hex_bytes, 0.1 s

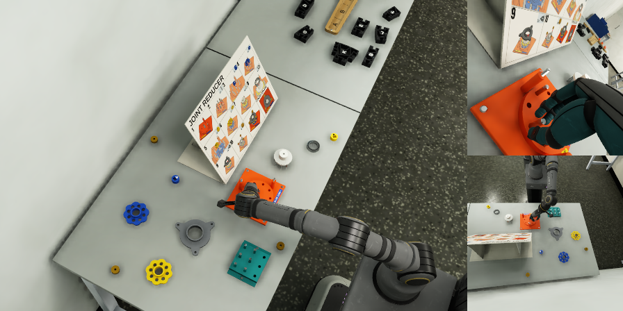R 115 1554 742, 0 100 0, 30 0 95, 14, tips 13 26 105, 18 53 105, 4 53 106. Base. Camera 1598, 4 86 51, 100 -4 0

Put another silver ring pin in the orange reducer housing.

8017FB771800800800D1B800800800800800800800800800800800800
